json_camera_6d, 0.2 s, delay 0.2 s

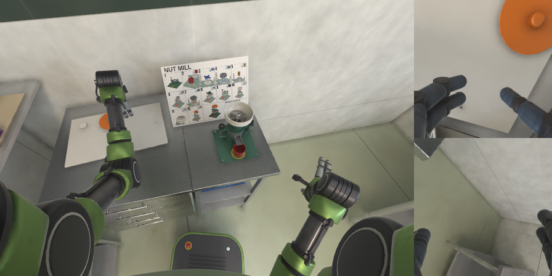R 414 151 702, 42 -21 88, 33 -87 -37, 126, tips 0 -75 146, 12 74 147, -12 74 147. L -388 -133 875, 0 56 83, -49 -72 48, 41, tips 0 30 145, 12 -28 146, -12 -28 146. Base. Camera 778, 0 -55 -84
{"right": {"position": [0.414, 0.151, 0.702], "rotation": [-0.842, -0.451, 0.295, 0.335, -0.867, -0.369], "gripper": 0.126, "thumb": [0.000, -0.075, 0.146], "index": [0.012, 0.074, 0.147], "middle": [-0.012, 0.074, 0.147]}, "left": {"position": [-0.388, -0.133, 0.875], "rotation": [-0.870, 0.410, -0.275, -0.494, -0.722, 0.484], "gripper": 0.041, "thumb": [0.000, 0.030, 0.145], "index": [0.012, -0.028, 0.146], "middle": [-0.012, -0.028, 0.146]}, "base": [0.000, 0.000, 0.000]}

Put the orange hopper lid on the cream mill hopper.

{"right": {"position": [0.414, 0.151, 0.702], "rotation": [-0.842, -0.452, 0.295, 0.336, -0.867, -0.369], "gripper": 0.126, "thumb": [0.000, -0.075, 0.146], "index": [0.012, 0.074, 0.147], "middle": [-0.012, 0.074, 0.147]}, "left": {"position": [-0.484, -0.128, 0.911], "rotation": [-0.801, 0.501, -0.327, -0.598, -0.669, 0.441], "gripper": 0.040, "thumb": [0.000, 0.030, 0.145], "index": [0.012, -0.028, 0.146], "middle": [-0.012, -0.028, 0.146]}, "base": [0.000, 0.000, 0.000]}
